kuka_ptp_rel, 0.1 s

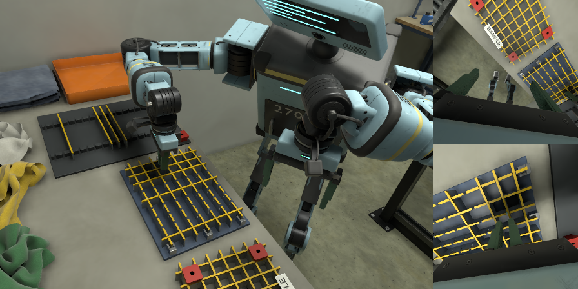R joints 106 69 -77 123 85 -92 -85, 425 -322 67, 2 0 -100, -66 -75 -1, 13. L joints 133 16 -78 78 99 -107 65, 540 60 256, 0 0 -100, 0 -100 0, 110. Torso joints 363. Base. Camera 1065 76 730, -74 -28 -61, -42 90 10

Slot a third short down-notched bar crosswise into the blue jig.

R: PTP_REL {A1 -0.57, A2 2.88, A3 0.43, A4 0.60, A5 0.17, A6 0.53, A7 2.02}
